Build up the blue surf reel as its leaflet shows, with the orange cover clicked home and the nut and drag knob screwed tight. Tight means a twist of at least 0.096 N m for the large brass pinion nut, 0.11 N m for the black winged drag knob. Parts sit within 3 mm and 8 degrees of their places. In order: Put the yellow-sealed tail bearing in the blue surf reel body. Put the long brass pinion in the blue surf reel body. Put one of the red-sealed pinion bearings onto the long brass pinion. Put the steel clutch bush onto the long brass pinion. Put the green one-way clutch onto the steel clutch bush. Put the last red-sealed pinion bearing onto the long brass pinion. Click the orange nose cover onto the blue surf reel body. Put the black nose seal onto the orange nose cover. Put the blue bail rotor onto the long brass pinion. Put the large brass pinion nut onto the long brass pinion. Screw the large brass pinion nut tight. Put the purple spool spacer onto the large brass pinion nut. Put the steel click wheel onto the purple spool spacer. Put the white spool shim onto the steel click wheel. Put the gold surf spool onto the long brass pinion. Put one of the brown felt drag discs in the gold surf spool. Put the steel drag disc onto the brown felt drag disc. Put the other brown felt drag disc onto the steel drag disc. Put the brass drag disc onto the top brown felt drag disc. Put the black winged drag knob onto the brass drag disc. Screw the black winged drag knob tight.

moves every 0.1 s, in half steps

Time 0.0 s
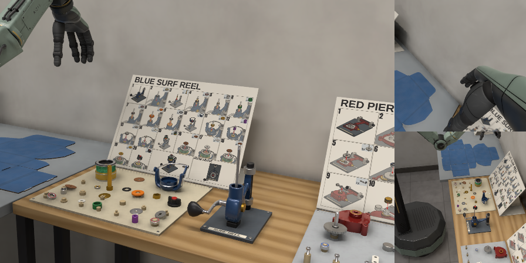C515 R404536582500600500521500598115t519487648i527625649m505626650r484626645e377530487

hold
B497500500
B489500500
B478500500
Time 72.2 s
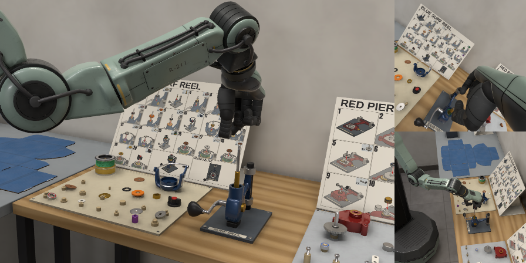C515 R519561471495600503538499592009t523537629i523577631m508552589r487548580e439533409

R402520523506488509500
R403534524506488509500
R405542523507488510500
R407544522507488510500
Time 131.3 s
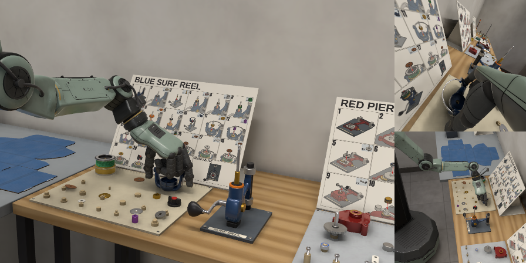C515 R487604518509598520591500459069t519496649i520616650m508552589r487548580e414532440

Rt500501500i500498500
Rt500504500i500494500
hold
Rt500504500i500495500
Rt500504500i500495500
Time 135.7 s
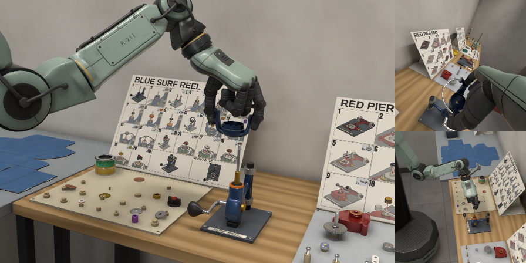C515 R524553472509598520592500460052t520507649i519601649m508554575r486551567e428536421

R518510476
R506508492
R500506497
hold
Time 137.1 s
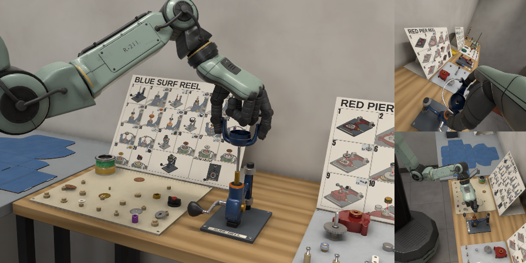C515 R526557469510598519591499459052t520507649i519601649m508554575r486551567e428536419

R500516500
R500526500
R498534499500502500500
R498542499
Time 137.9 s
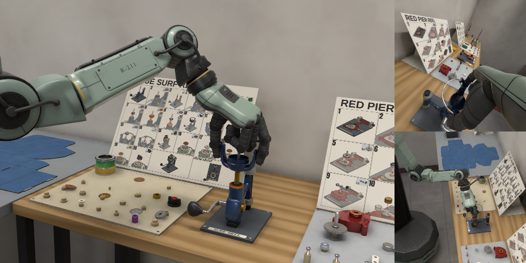C515 R526571469510598519591499458052t520507649i519601649m508554575r486551567e425538417

hold
hold
R500500500
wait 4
R500502500t499512500
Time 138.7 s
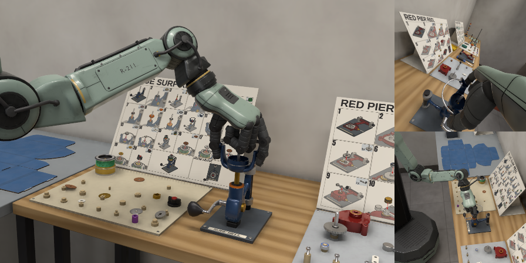C515 R526571469510598519590499457052t520507649i519601649m508554575r486551567e425538417

R500506500
R500510500
R500514500
R498520499
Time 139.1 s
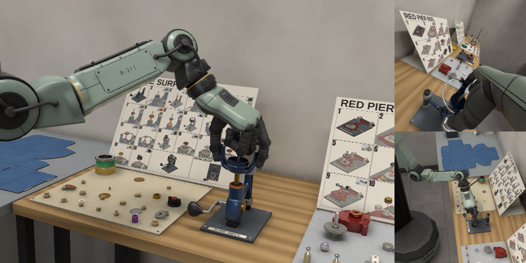C515 R527573469510598519590499457050t518508648i519601648m508554575r486551567e425538417

R497526500
R497524500
R497518500
R497512500
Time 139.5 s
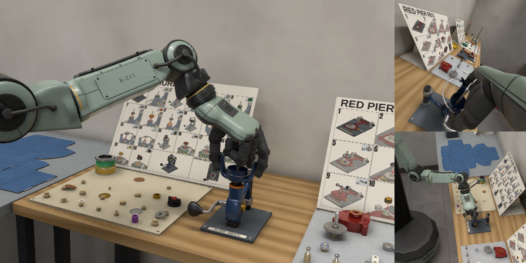C515 R526578469510598518590499457050t518508648i519601648m508554575r486551567e424539416

hold
Rt502511500
hold
hold
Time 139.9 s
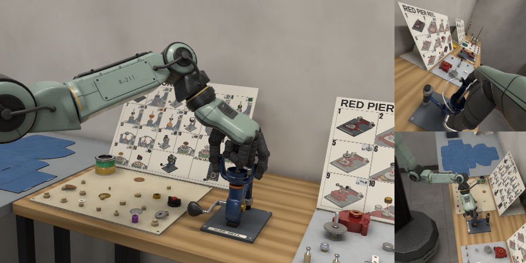C515 R526579469510598519590499457050t519508648i519601648m508554575r486551567e424539416

R499500502t500505500i500493500
Rt499500500i500499500
Rt499499500i500500501
Ri500500501
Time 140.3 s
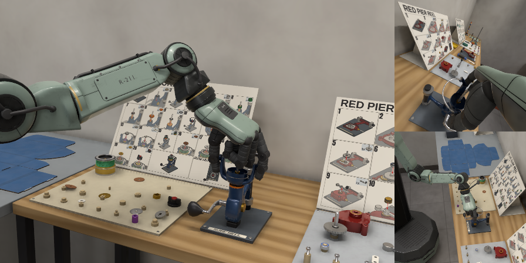C515 R526579469510598519590499457053t518507648i519603649m508554575r486551567e424539416

Rt500499500i500500501
Rt500499500i500500501
Rt500495500i500504501m500500501r500500501
Rt501492500i501508500m500499506r500498506
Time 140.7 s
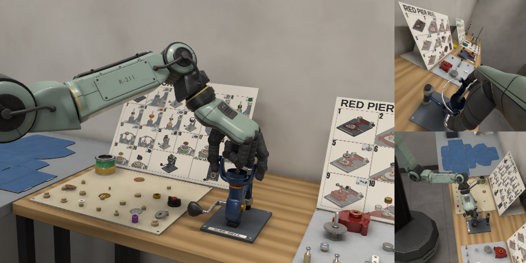C515 R526579469510598519590499457057t518504648i519606650m508554576r486551568e424539416

Rt501490500i501513500m500499507r501499506
Rt501495500i500508500m500500507r501499506
Ri500503500m500500507r500499506
Ri500498500m500500506r500499506
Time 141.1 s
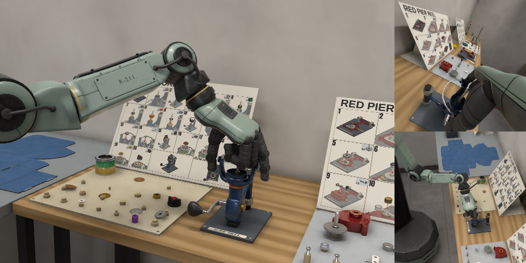C515 R526579469510598519590499457069t519496648i520616650m508553584r487549575e424539416

Rt500501500m500499505r500499504
hold
hold
R500482500
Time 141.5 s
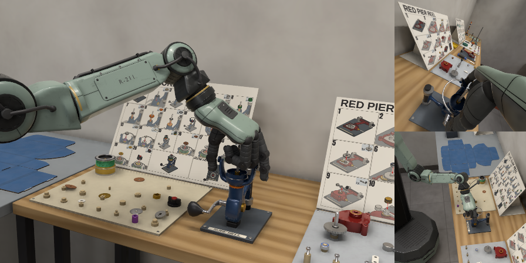C515 R526579469510598519590499457067t519497648i520614650m508552589r487549579e424539416

R500462500
R500436500
R497418500500498500500
R488420509497488500500
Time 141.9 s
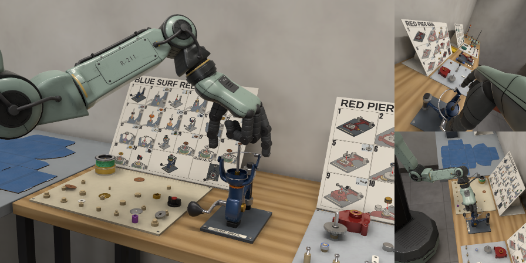C515 R526565469510598519591499458067t519497648i520614650m508552589r487549579e426538417

R478436519496478499500t500503500i500498500
R468464526496472499500t500507500i500495500
R461490531494468501500t500509500i500492500
R460506532494464501500t500510500i500490500
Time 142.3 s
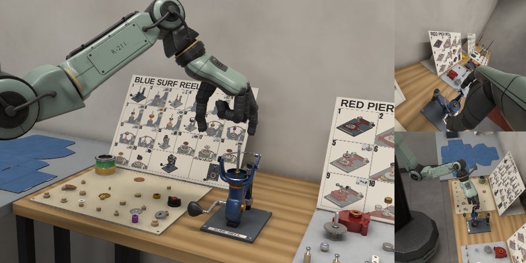C515 R518557475507598517598497481056t519505648i520608650m508552589r487549579e424538418

R460516532493464500500t501510497i500489495
R461530531494464498500t501511490i500489489
R460542532496464499500t501511483i501490484
R458552531496464499500t501509483i502491485
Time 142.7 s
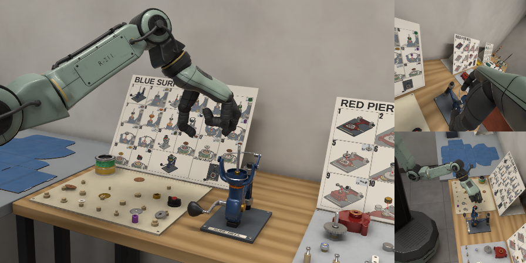C515 R510563481504599513600495506036t521518639i520594639m508552589r487549579e418541415

R458556531496464499500t501507489i502491491
R461558531496464499500t501508496i501491497
R461560531496464499500t501510499i501490499
R460558532496466499500i501495500
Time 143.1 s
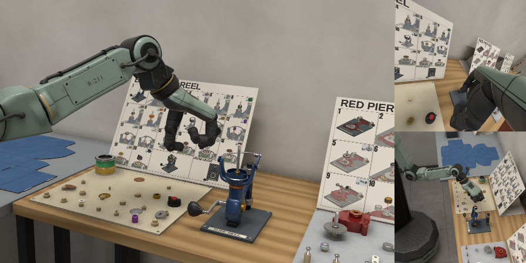C515 R500577489501600509593496537017t522530629i523581630m508552589r487549579e413544412

R458558531496466499500i501495500
R458558531496464499500t500505500i500496500
R458558531494464501500t500496500i500498500
R460558532494464501500t500499499i500496499m500500497r500500497
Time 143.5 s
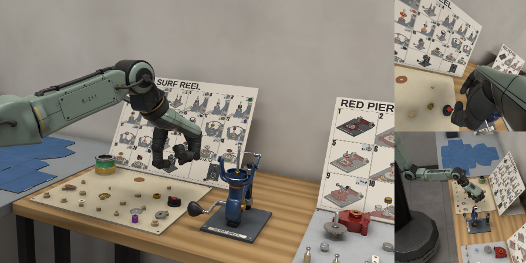C515 R491589495500600504581497558011t522534629i523577630m508552589r487549579e410545411

R460558532496466499500t500499500i500499500m500500501r500500501
R461556531496466499500t500504500r500500501
R464554528497468500500t500504500
R475548519500478500500t500501499i500499499m499500500
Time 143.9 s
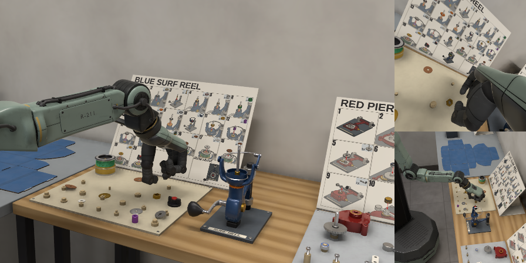C515 R482602502500600500562500578010t522535628i524576630m508552590r487549580e409545412

R486538509500488500500t500500501i500501500
R495520504t500499500i500499500
R499506502t500502500i500498500m500500498r500500498
R500500500500500500500t500503499i500496499m501500496r500500496
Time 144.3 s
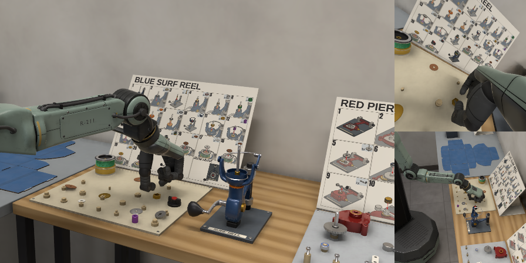C515 R481606503500600500559500580009t522535629i524575630m507552589r487549579e409544412

Rt500502500i500501500m500500501r500500501
Rr500500502
hold
hold
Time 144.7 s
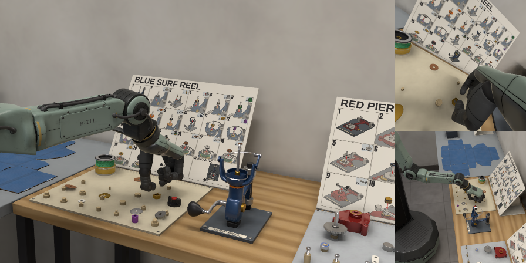C515 R481606503500600500559500581008t522537629i524576630m508552590r487549580e409544412

R500508500
R500516500
R500518500
R500516500
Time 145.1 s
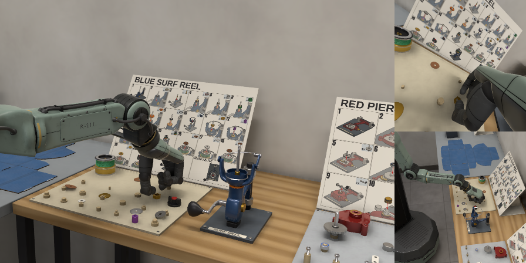C515 R481610503500600500559500581008t522537629i524576630m508552590r487549580e409544412

R500514497
R500510500
R500506500
hold
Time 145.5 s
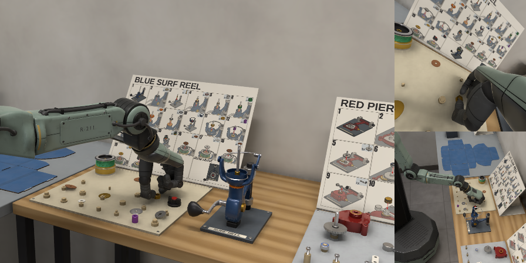C515 R481612503500600500559500581008t522537629i524576630m508552590r487549580e410544412

hold
Rt500503500i500497500
Rt500504500i500495500
hold
Rt500503500i501495500
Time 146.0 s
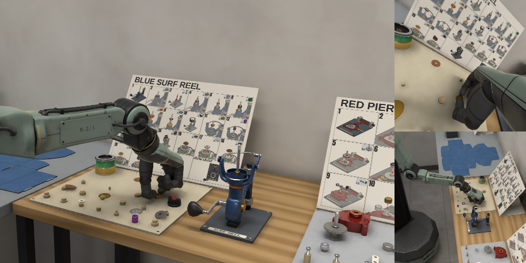C515 R481612503500600500559500581003t522540629i524572631m508552590r487549580e410544412

Rt500498500i500499500
Rt500500499i500498499m500500498r500500499
R500500500t500502498i500497498m501500496r500500496
Rt501504498i501496498
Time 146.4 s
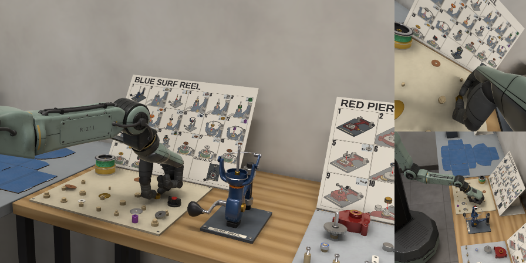C515 R481612503500600500559500581003t522539628i524571630m508552587r487549577e410544412

R500496500m500500496r500500496
R500494500t500504499m500500496r500500497
R500490500m500500496r500500497
R500484500m500500496r500501497
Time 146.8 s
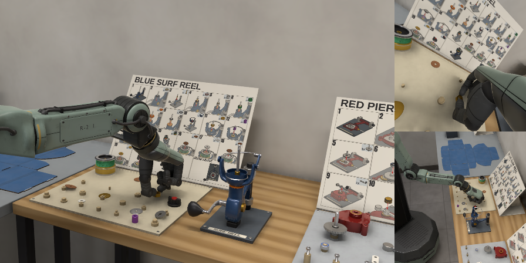C515 R481610503500600500559500581003t522539629i524571630m508552582r487549573e409544412

R500478500
R500474500m500500497r500501497
R500474500
R500480500m500501498r500501498
